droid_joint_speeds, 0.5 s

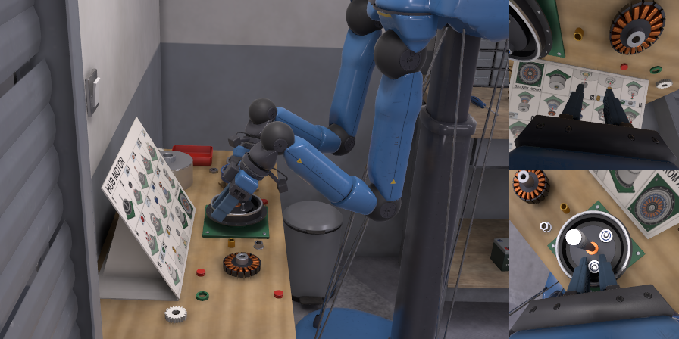R joints -36 4 118 10 -99 160, 414 71 70, 21 37 -91, 86 -51 0, 20. L joints 11 -5 136 6 -96 -9, 471 270 125, 57 0 -82, 0 100 0, 38. Torso joints 632. Base. Camera 434 1633 838, -3 -91 -41, -100 2 3

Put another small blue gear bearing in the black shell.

[0.00, 0.00, -0.01, 0.00, 0.00, 0.00, 0.37, 0.00, 0.00, 0.00, 0.00, 0.00, 0.00, 0.60, 0.000, 0.000, 0.000, 0.000]
